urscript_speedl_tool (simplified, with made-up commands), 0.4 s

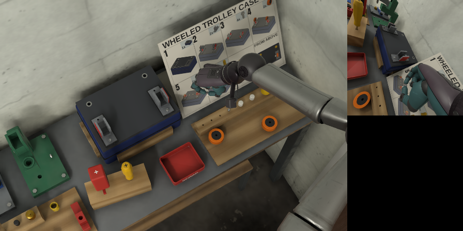R 85 1400 721, 2 100 4, -95 0 30, 0, tips 17 35 106, 19 56 108, 6 43 71, -10 40 63, -21 39 57. Base. Camera 2330, -1 91 42, 100 1 0

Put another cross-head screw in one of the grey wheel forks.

speedl(in_tool([-0.008, 0.199, -0.121, -0.07, -0.07, -0.77]), a=5)
rq_move(255)
set_thumb([0.000, 0.000, 0.000])
set_index([0.000, 0.000, 0.000])
set_middle([0.000, 0.000, 0.000])
set_ring([0.000, 0.000, 0.000])
set_little([0.000, 0.000, 0.000])
set_base([0.000, 0.000, 0.000])
